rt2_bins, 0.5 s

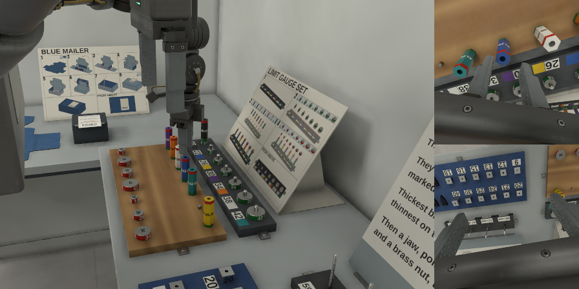R 312 -155 386, 0 0 -100, 0 100 0, 110. L 488 251 101, 0 0 -100, 60 80 0, 35. Base. Camera 172 -652 540, 37 83 -41, 92 -40 3

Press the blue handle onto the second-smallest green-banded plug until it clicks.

0 128 128 128 128 128 128 0 126 125 119 129 128 132 174 128 128 128
